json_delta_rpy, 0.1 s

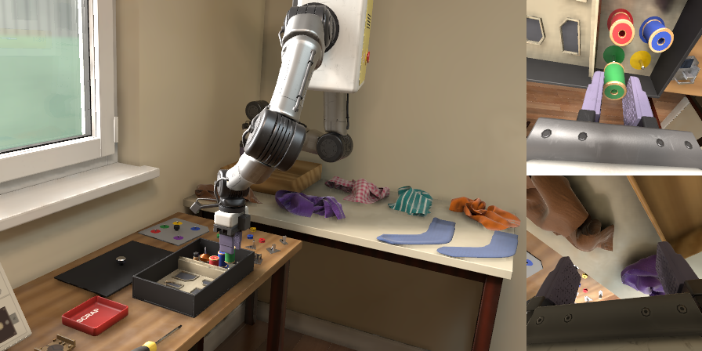R 290 -312 197, 0 1 -100, -62 -78 -1, 94. L 191 303 94, 0 0 -100, -21 -98 0, 26. Base. Camera -171 1535 638, 22 -94 -26, -97 -24 6

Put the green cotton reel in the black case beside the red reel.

{"left": {"position": {"x": 0.3, "y": 0.1, "z": -0.3}, "grip": 0.00}}
